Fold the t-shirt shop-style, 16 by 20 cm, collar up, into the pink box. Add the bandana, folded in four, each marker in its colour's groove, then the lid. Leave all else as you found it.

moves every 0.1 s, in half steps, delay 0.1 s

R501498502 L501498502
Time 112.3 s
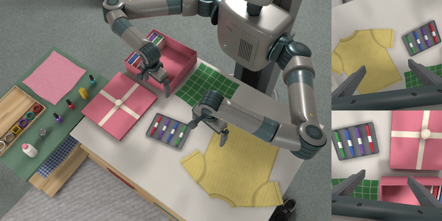C564 R464854455500600500429500571128e421799527 L519835386500600500429500571128e597781354

B499503505
B495509518
B490518535
B485526550
B482531559
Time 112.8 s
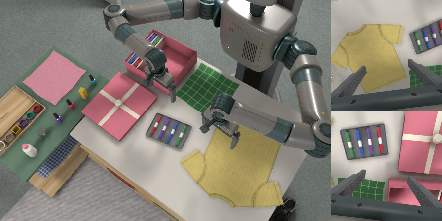C564 R476855442501600500423501564128e428799510 L539835378501600500423501563128e620781354

B480533564
B481533564
B483529558
B486523547
B490516532
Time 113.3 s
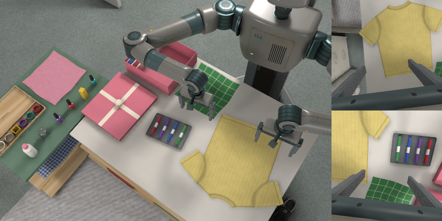C564 R514854417500600501411499545128e450799472 L589835368500600501411499545128e672781363

B496508515
hold
hold
hold
hold
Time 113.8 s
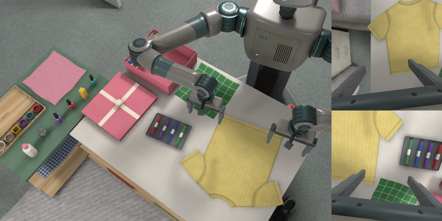C564 R517855415500600500410500543128e453799468 L593835368500600500410500543128e677781365

hold
hold
hold
hold
R505498503500506500496 L484502504500506500496
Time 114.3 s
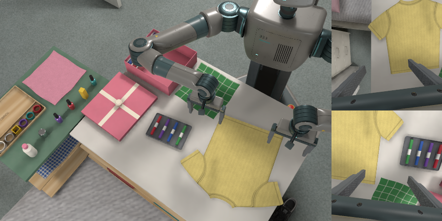C564 R518854415500600500410500543128e453799468 L594835368500600500410500543128e678781365

R511498504500512500490 L468504505500512500490
R515498505500518500500 L450508508500518500500
R516500507500522500494 L441510510500522500494
R518502508500526500500 L431514510500526500500
R520502508500530500492 L425516512498530500492
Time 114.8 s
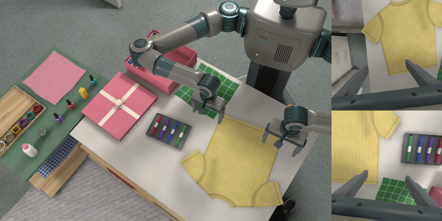C564 R520855416500600500416500554112e454798467 L584837369500600501416500554112e668782363

R522504507500532500500 L418518511498532500500
R524504507500534500493 L414520512499536502493
R527506508500536500500 L410522511500538502500
R527508508500540500492 L406526512500540502492e406516502
R527510508500542500500 L404530512500540500500e403516507
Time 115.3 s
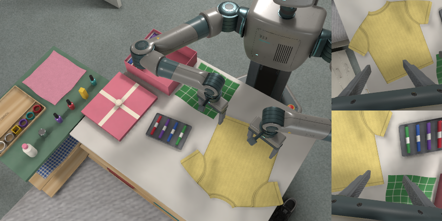C564 R525856417500600500432500573089e456798464 L566841371500600501432500573089e649785362

R525512509500542500492 L402532513498542500492
R525514511498544500500 L400534513498544500500
R525516511498544500493e507498488 L400534513499546502493
R525518511500546500500 L402536511499546502500
R525518509500546500493 L402538511499546502493
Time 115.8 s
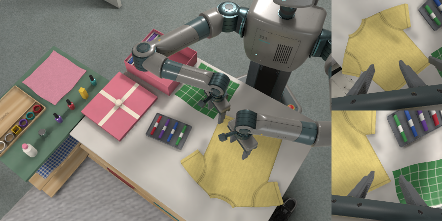C564 R530859419500600500459500591074e458798461 L545849373501600501459500591074e629789364

R523520511500546500500 L404540510499546502500
R521520511500546500494 L406542510499546502494
R519522512500546498500 L410542511499546502500
R519522510500546498495 L414542510499546502495e416526536
R517522510500542500500 L418542509498542500500
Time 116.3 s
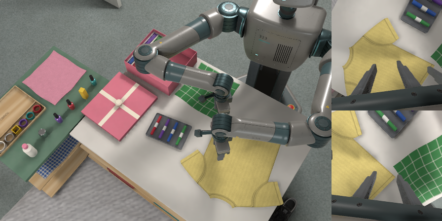C564 R534864421500600500491500600056e459799459 L525858375500600501491499600056e610796370

R517524510500540500496 L421542506498540500496
R515526511500536500500 L425542505499536502500
R513528511500534500496 L430544506499534502496
R512530509500532500500 L436544507499532502500
R512530509500532500500 L440542506499532502500
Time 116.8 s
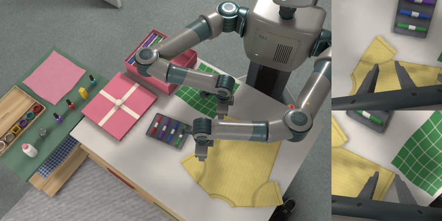C564 R536870423500600500518500598048e460803457 L509867376501600500518499598048e594801379

R512530507500530500500 L446542505499530502500
R510530508500526500495e500516498 L451540503498528500495
R508528506498524500500 L457536502498524500500
R508526506498522500500 L462534503498522500500
R507522504500520500500 L468530503500518502500
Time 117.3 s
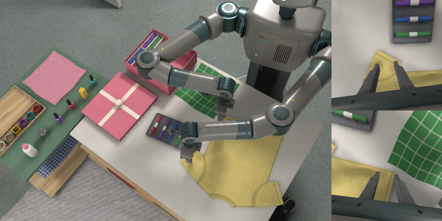C564 R538876424500600500537500593043e460806456 L498876376501600500537499593043e583807388

R507520504500516500500 L474524504499516502500
R505514503 L484516502
L494506501
hold
hold
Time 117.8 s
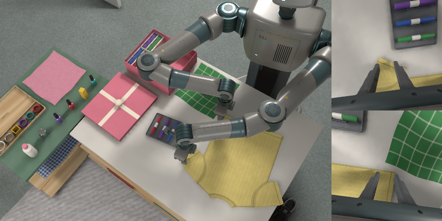C564 R538879424500600500543500590043e460808456 L495879376500600500543500590043e579810392

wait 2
R504496501
L504496501
hold
L506496501
hold
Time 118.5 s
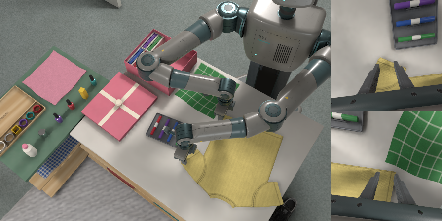C564 R539879424500600500543500590043e461808456 L495879376500600500543500590043e579810392

hold
hold
R502502501 L503500503
R502506501 L503504503
R502510501 L504510501
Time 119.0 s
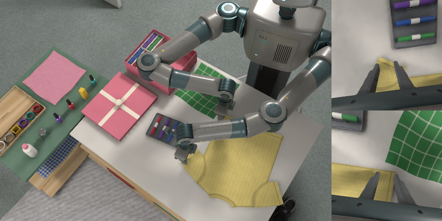C564 R539880425500600500543500590043e461808456 L495879376500600500543500590043e579810392

R502512501 L504512501
R504514501 L504514501
R504516501 L504514501
R502516501 L504516501
R502514500 L504514499
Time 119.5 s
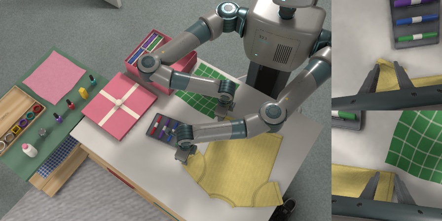C564 R539883425500600500543500590043e461811455 L495883376500600500543500590043e579812391

R502512500 L504512501e493506506
R502510501 L504510501e493502506
hold
R502504501500500500497 L504502501500500500497
R502500501500502500496 L502498501500500500496
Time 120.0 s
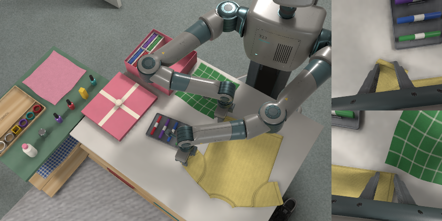C564 R539885425500600500543500590040e461812455 L495885376500600500543500590040e579812392

hold
R502500501500500500503 L502500501500502500503
hold
hold
hold
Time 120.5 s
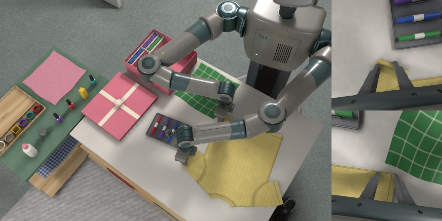C564 R539885425500600500543500590042e461812456 L495885376500600500544500590042e579812392

hold
hold
R502502500 L504500501
R502504500500500500494 L504502501500500500494
hold
R502504501
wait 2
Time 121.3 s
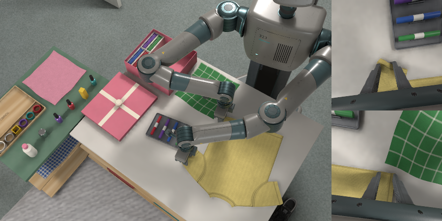C564 R539885424501600500543500590036e461812456 L495885376500600500544500590036e579812392

R502504501500500502495 L502502501500498502496
hold
hold
L502502501500500500500
hold
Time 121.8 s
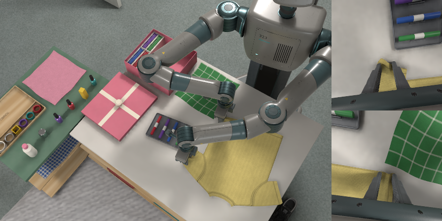C564 R539885425500600500543500590031e461812455 L496885376500600500543500590032e579812392

R502504501500500500495 L502502501500500500494
hold
hold
hold
R502504500500500500495 L502502500500500500495
hold
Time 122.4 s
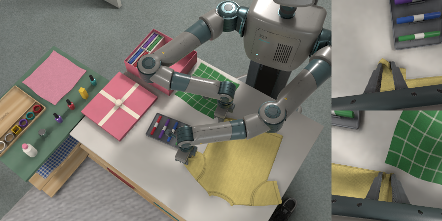C564 R539885425500600500543500590021e461812455 L495885376500600500543500590021e579812392

hold
hold
hold
R500504502499500502495 L502502500499500502495
hold
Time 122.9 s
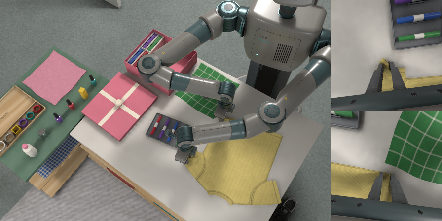C564 R539885424500600500543500590017e461812456 L495885376500600500543500590016e579812392

hold
R500504502500500500500 L504502499500500500500
hold
R502504501500500500495 L502502501500500500495
L502502501
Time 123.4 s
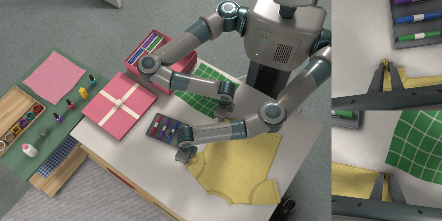C564 R539885425500600500543500590012e461812456 L496885376500600500543500590012e579812392

hold
hold
R502504500500500500496 L502502501500500500497
L502502501500500500497
hold
hold
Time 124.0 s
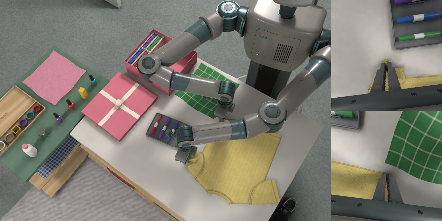C564 R539885424500600500543500590007e461812456 L495885376500600500543500590007e579812392

L502502500500500500495
hold
hold
hold
hold
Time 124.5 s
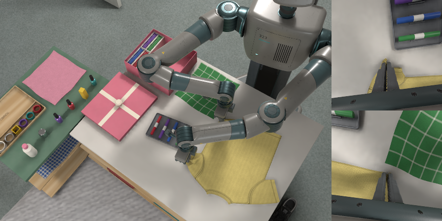C564 R539885424500600500543500590007e461812456 L495885376501600500543500590003e579812392

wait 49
R503494503504500507500 L505482503502500508500
R503484503507500513500 L509464504505500513500
R507476503508500517495 L513448501508500517500
R510472500508500519500 L516444498510500518500
R510474500508500519500 L518444496510500518500
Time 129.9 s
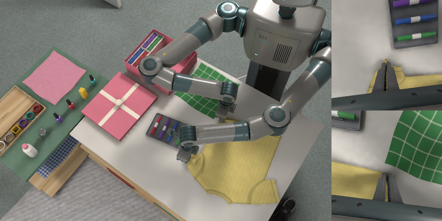C564 R539883425494600503543500590003e465809450 L496880376494600503543500590003e586810385

R510476498510500518500 L519446493510500518500
R510476498510500518500 L522448491510500518500
R511476495510500518500 L526452490510500518500
R513478495510500518500 L530454487510500518500
R517478494510500518500 L534456486510500518500
